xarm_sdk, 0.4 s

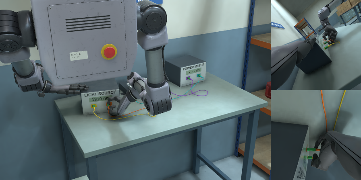R 489 -154 54, 56 83 -4, -24 12 -96, 7, tips 16 31 109, 22 63 110, 5 44 75, -11 40 66, -27 37 59. L 571 9 73, 3 -42 -91, -3 91 -42, 30, tips 56 -104 74, 30 -143 96, 5 -154 101, -20 -145 97, -44 -122 85. Base. Camera -971 153 789, 87 -28 -40, -32 -95 -3
right.set_servo_cartesian([489.5, -153.6, 53.9, -92.4, 15.4, -34.4])
right.set_gripper_position(66)
right.move_thumb(15.8, 30.9, 108.6)
right.move_index(22.3, 63.2, 110.2)
right.move_middle(5.0, 43.6, 74.6)
right.move_ring(-11.3, 40.1, 65.9)
right.move_little(-27.0, 37.5, 59.2)
left.set_servo_cartesian([571.1, 9.2, 73.2, -155.0, 0.9, -178.0])
left.set_gripper_position(262)
left.move_thumb(55.9, -104.1, 73.9)
left.move_index(30.3, -143.4, 96.5)
left.move_middle(5.0, -153.8, 101.4)
left.move_ring(-20.2, -145.4, 97.0)
left.move_little(-44.3, -122.2, 85.1)
base.move(0.0, 0.0, 0.0)

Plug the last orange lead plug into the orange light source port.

right.set_servo_cartesian([488.3, -154.4, 51.0, -92.3, 15.4, -34.3])
right.set_gripper_position(82)
right.move_thumb(15.8, 30.1, 109.2)
right.move_index(22.3, 66.3, 110.3)
right.move_middle(5.0, 43.3, 74.9)
right.move_ring(-11.4, 39.9, 65.9)
right.move_little(-27.3, 37.4, 59.3)
left.set_servo_cartesian([564.3, 14.8, 53.9, -160.4, -0.2, -177.6])
left.set_gripper_position(129)
left.move_thumb(55.3, -103.9, 73.7)
left.move_index(26.9, -121.1, 114.8)
left.move_middle(5.0, -131.3, 119.4)
left.move_ring(-20.2, -144.4, 97.0)
left.move_little(-43.9, -122.4, 84.9)
base.move(0.2, 0.0, 0.0)
